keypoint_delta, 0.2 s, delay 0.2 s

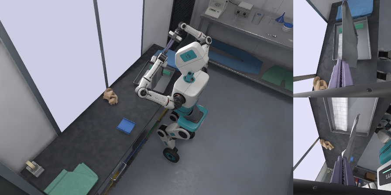R 251 1211 1548, -50 74 -44, 80 21 -56, 2. L 143 1224 1329, -13 84 52, 92 29 -25, 2. Base. Camera 1639, 4 78 62, 100 -6 0

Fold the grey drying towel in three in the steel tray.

R521505527513502489507498494 L519500525518507488509507492
